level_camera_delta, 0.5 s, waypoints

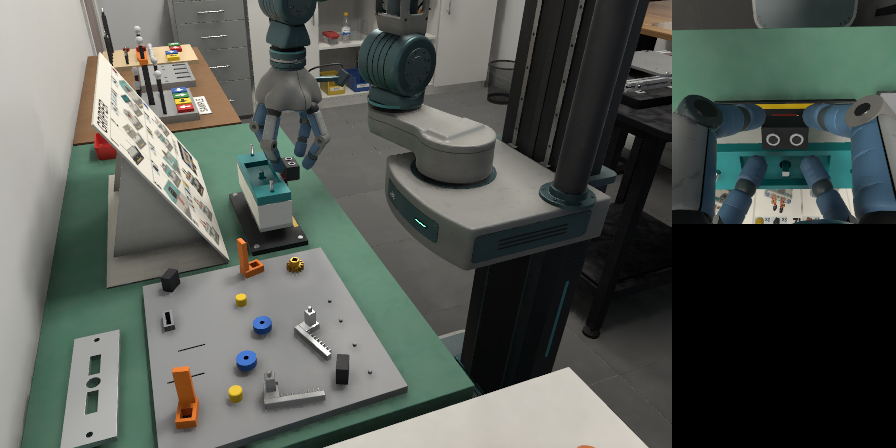R -87 385 859, -4 100 -1, -44 -3 -90, 54, tips 0 -36 158, 36 0 158, 0 37 158, -37 0 158. Base. Camera 1359, 0 53 85, 100 1 0

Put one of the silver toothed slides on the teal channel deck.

R502463409500517499471t500515500i484500500m500484500r516500500 B500500500
